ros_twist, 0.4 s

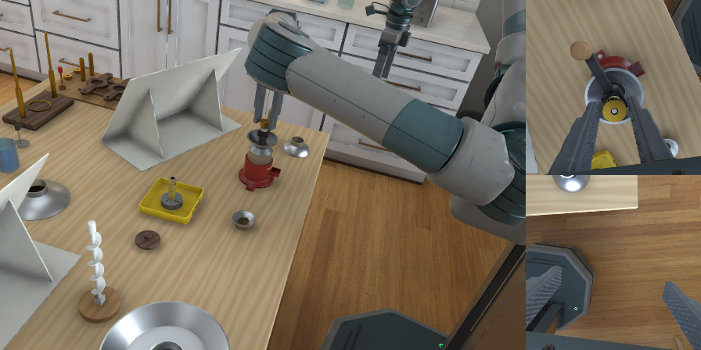R 419 -369 258, 0 0 -100, 0 -100 0, 128. L 624 -24 189, 0 0 -100, -99 16 0, 37. Base. Camera 218 970 791, 29 -76 -59, -88 -45 14

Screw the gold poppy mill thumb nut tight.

right_twist: {linear: {x: 0.000, y: 0.000, z: 0.000}, angular: {x: 0.00, y: 0.00, z: 0.00}}
right_gripper: {position: 0.128}
left_twist: {linear: {x: -0.001, y: -0.001, z: 0.001}, angular: {x: 0.00, y: 0.00, z: 2.10}}
left_gripper: {position: 0.037}
cmd_vel: {linear: {x: 0.000, y: 0.000}, angular: {z: 0.000}}
